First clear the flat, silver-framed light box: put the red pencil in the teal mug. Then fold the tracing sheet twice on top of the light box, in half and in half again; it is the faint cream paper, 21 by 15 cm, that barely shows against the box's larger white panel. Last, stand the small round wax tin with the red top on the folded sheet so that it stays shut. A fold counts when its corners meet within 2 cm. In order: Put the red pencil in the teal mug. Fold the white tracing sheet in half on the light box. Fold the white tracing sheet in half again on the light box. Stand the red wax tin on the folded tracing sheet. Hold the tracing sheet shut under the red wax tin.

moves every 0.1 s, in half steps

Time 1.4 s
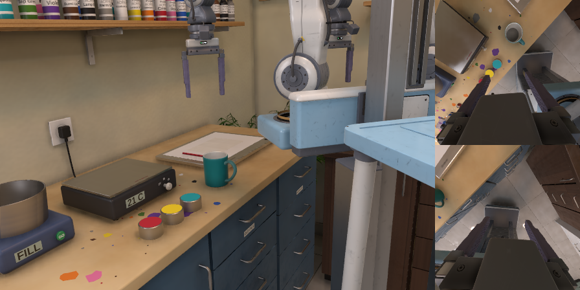C517 R594541549500600500598500521080e632443496 L492538498500600500598500521080e549442466

hold
R500504500 L500504500
R500516500e500516500 L500516500e500516500
R500534500e500534500 L500534500e500534500
R500554500e499550502 L500554500e499550502
R500564500e498556503 L500564500e496554502
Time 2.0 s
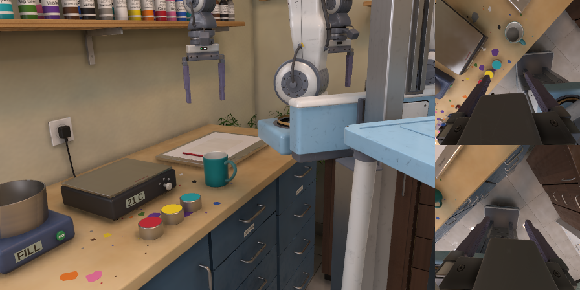C517 R594544549500600500598500521080e632447496 L492542498500600500598500521080e549446466

R500562500e498556503 L500562500e496554502
R500558500e499554502 L500558500e499554502
R500554500e500554500 L500554500e500554500
R500552500e501554498 L500552500e501554498
R500552500e501554498 L500552500e501554498
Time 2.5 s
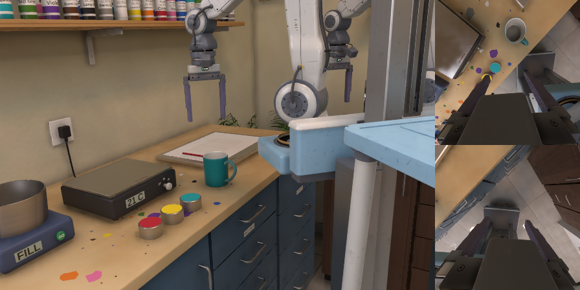C517 R594558549500600500598500521080e632459497 L492556498500600500598500521080e548458467

R500544500e504554495 L500544500e505554496
R500530500e505542494 L500530500e507542498
hold
hold
L500500500
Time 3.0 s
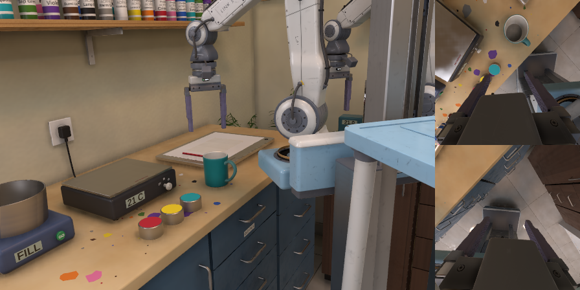C517 R594564549500600500598500521080e632466496 L492562498500600500598500521080e549465466

hold
hold
L499502504500498500460
L500506527505492504460
L498514556511484508460
L497522588518476513500
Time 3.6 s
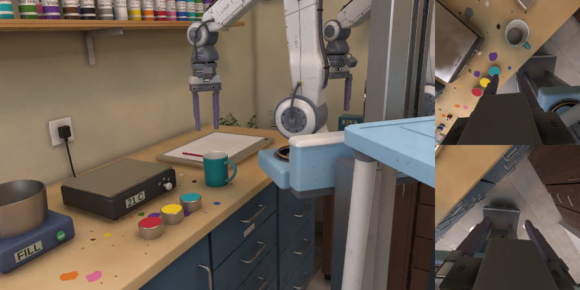C517 R594564549500600500598500521080e632466496 L491563502498600502597501525038e549465467

L496526606522470514500
L495528618524466515500
L496528624525466516500
L494528625527464517500
L494528625527464517500
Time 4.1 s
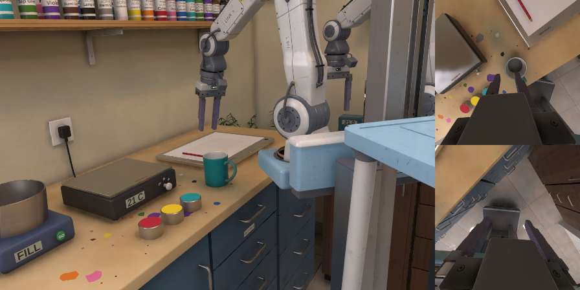C517 R594564549500600500598500521080e632466496 L490568525485598516588506547032e543466472

L493528624527464517500
L493528624527464517500
L494528622525466516500
L495526618525468516500
L495528614524468515500
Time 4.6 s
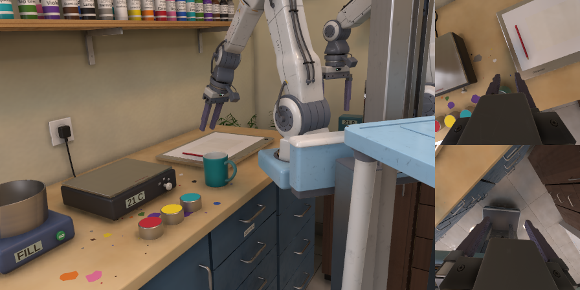C517 R594564549500600500598500521080e632466496 L489574551467591526572506569032e538468486

L495530608524468515500
L494538602522470514500
L489550592520474513500
L487562575516480509500
L484574555512486507500
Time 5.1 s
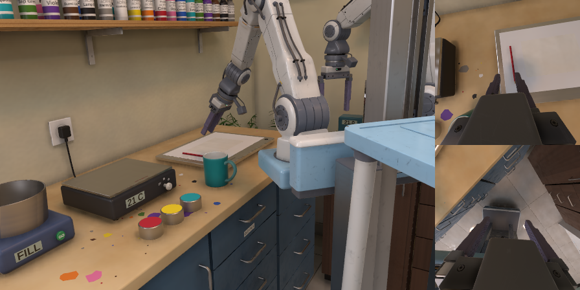C517 R594564549500600500598500521080e632466496 L487584571453583530557502582032e534477505

L484576538
L488572523506496502500
L490552513
L496530505
hold
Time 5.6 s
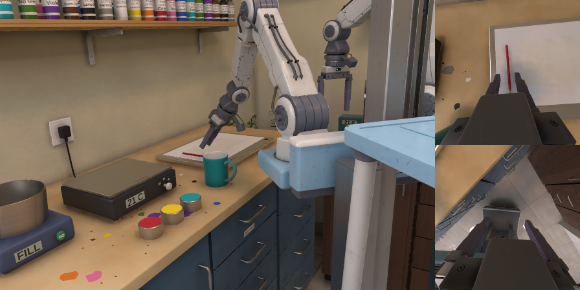C517 R594564549500600500598500521080e632466496 L485597577451581532554500584032e531485517

L500502500
hold
hold
L500518500
L502536501
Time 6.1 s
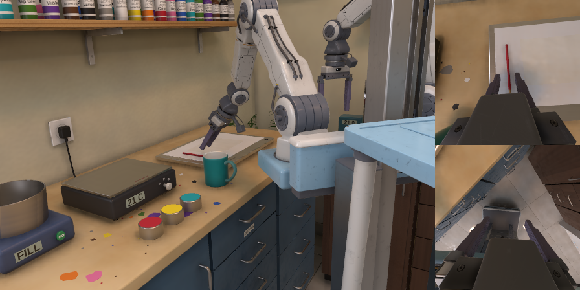C517 R594564549500600500598500521080e632466496 L485598577451581532554500584032e531486517

L503546502
L503542502
L502536501
L500530500
L500520500
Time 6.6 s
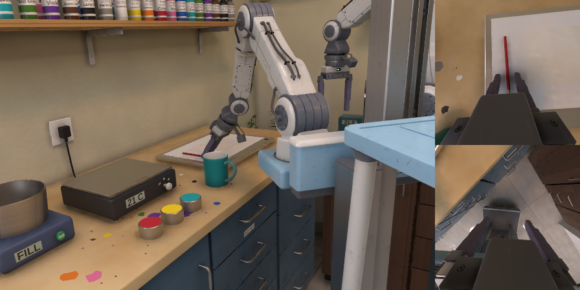C517 R594564549500600500598500521080e632466496 L485607577451581532554500584032e529491522

hold
hold
R500500500
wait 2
L500506500498500499468
hold
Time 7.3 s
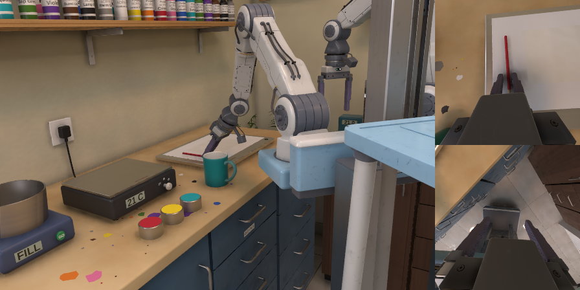C517 R594564549500600500598500521080e632466496 L485607577450581532554500584019e529491523

hold
L502506501
L501492498
L502468497498500496500
L504438491496500492500
L505412486494500488500
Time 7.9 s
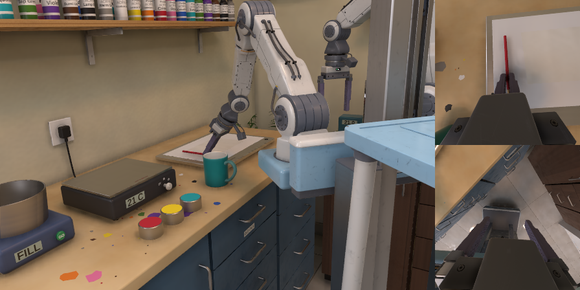C517 R594564549500600500598500521080e632466496 L485603576452582531554500584007e530488520

L508404483492500487500
L509406477491498486500
L511414471489498482500
L515422464487498478500
L521426451484498471500
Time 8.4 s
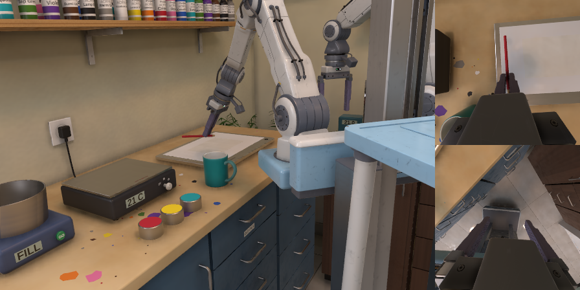C517 R594564549500600500598500521080e632466496 L487585572459588525553500585007e533477506

L528428439481498466500
L534436431477500461500
L535446426477500458500
L536458425477498458500
L536464422477498458500
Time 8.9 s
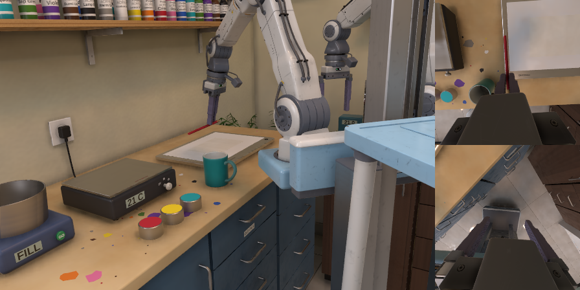C517 R594564549500600500598500521080e632466496 L493571557486598510551499586007e533472495

L536468422477498461500
L534470421477498461500
L532472419477498461500
L532474419475498459500
L531472421475498459500
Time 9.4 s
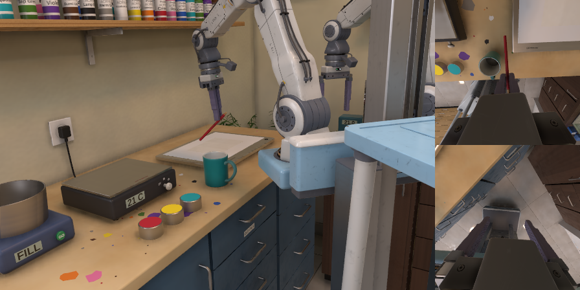C517 R594564549500600500598500521080e632466496 L500564540515599494549498587007e531471491

L531472421475498459500
L531470421477496461500
L531470421476496462500
L530470430479498465500
L525474439481498469500
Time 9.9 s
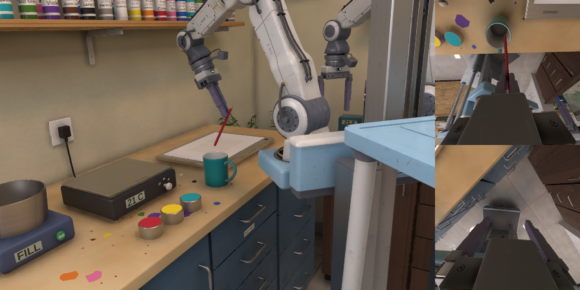C517 R594564549500600500598500521080e632466496 L506559526539590480547499588007e527472489

L517484460488500479500
L508492479493500490500
hold
hold
hold
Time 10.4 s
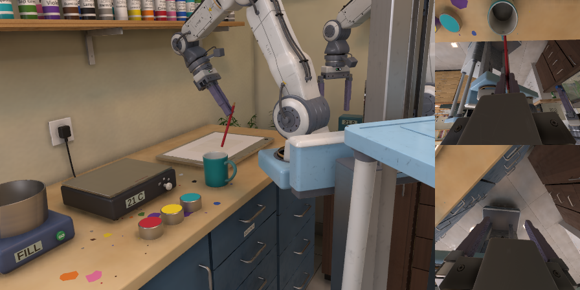C517 R594564549500600500598500521080e632466496 L509556519549583474547500588007e525472489

L492524504
L484550508
L476576512
L472588514
L471592516
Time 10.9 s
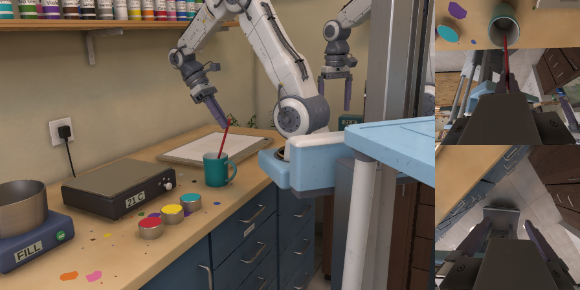C517 R594564549500600500598500521080e632466496 L505568521550583474547500588007e520476494

L471590516
L475574514
L480556510
L487540508
L489532504
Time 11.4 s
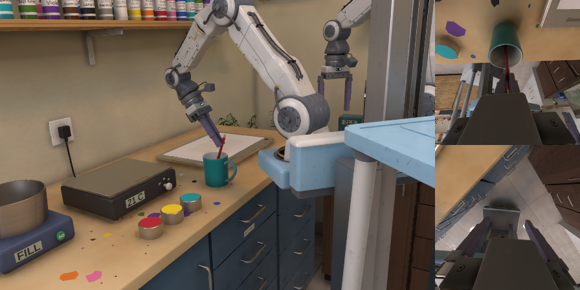C517 R594564549500600500598500521080e632466496 L500582523549583474547500588007e512483501

hold
L497510500
hold
hold
hold
L500500500500500500523
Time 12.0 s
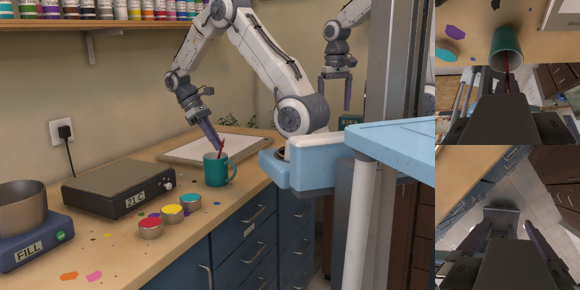C517 R594564549500600500598500521080e632466496 L500584524549583474547500588007e510484502

hold
hold
hold
L499496502
L492476504
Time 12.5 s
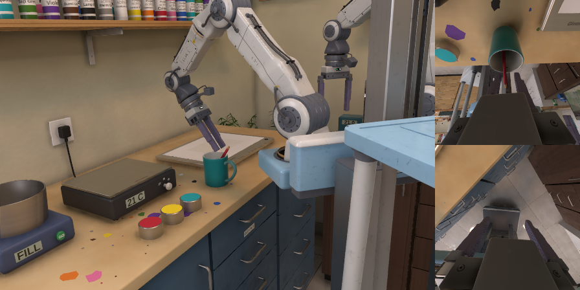C517 R594564549500600500598500521080e632466496 L500584524549583474547500588030e510484502

L484452508
L473426513
L469412515
L471416516
L478430513
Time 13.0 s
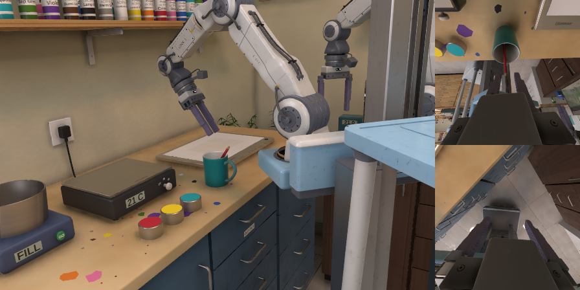C517 R594564549500600500598500521080e632466496 L495570526549583474547500588030e512482500

L486456509
hold
hold
hold
hold
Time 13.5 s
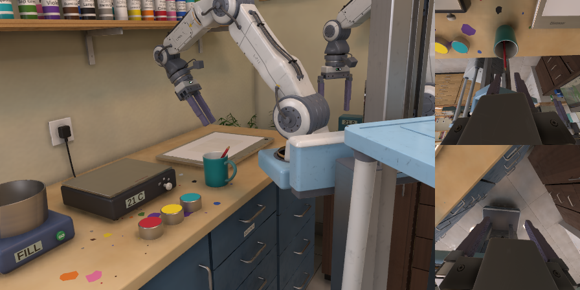C517 R594564549500600500598500521080e632466496 L493564527549583474547500588030e512482499

L501506526504500508540
L500514554510500517540
L501522590515502526533
L499526612521502533500
L499528626523502537500
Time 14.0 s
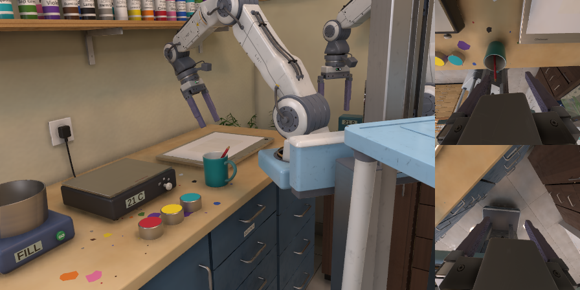C517 R594564549500600500598500521080e632466496 L493568542536591481548500588080e515482503

L500528632523502539500
L498528633523502539500
L498528633523504539500
L498528633525504541500
L498526633526504539500
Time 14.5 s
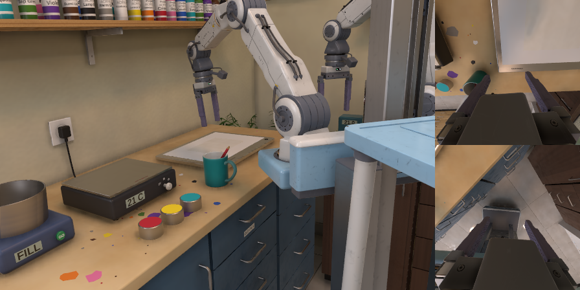C517 R594564549500600500598500521080e632466496 L492574570508600496550500587080e521485512

L500526632526502539500
L498524633524502538500
L498524633523502539500
L498524633523502539500
L499526629525504541500
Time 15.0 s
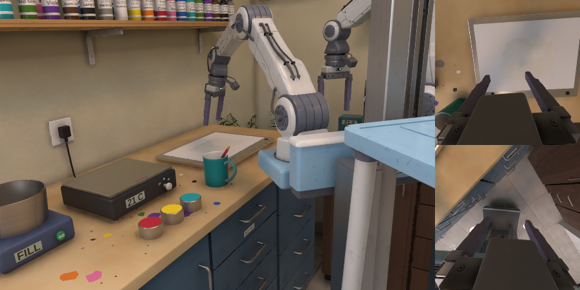C517 R594564549500600500598500521080e632466496 L492579595483598511551499586080e528492523

L498530623525504541500
L497546605523504539500
L496562582523502537500
L496570552520502530500
L497564528515502524500
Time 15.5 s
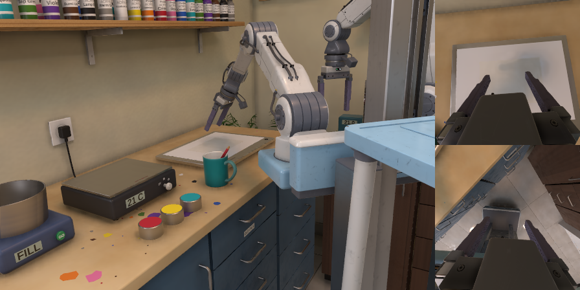C517 R594564549500600500598500521080e632466496 L492590616456586528553500585080e534503534

L497542510
hold
L500506500
hold
hold
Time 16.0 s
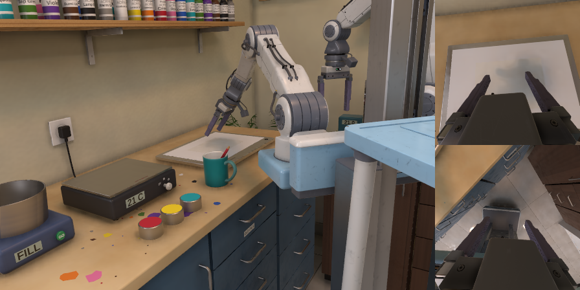C517 R594564549500600500598500521080e632466496 L492594617453583530554500584080e535505536

hold
L500518500
L503538500
L506554499
L507556500
L506546502
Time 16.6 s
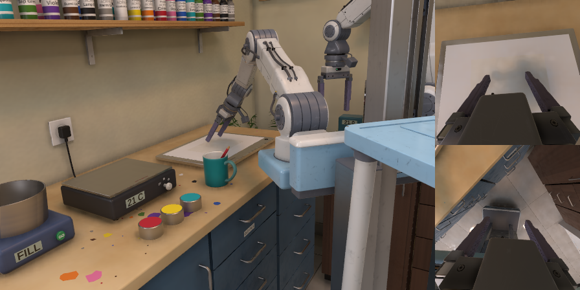C517 R594564549500600500598500521080e632466496 L492601617453583530554500584080e535509538

L503536500
L502526501
L500522500
hold
L501510498500500500500
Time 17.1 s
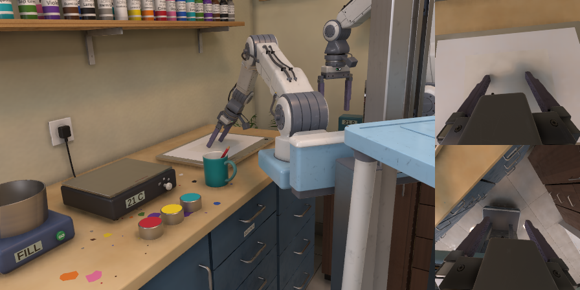C517 R594564549500600500598500521080e632466496 L493607618453583530554500584080e535512539

hold
R500500500
hold
hold
L500510497498500499492
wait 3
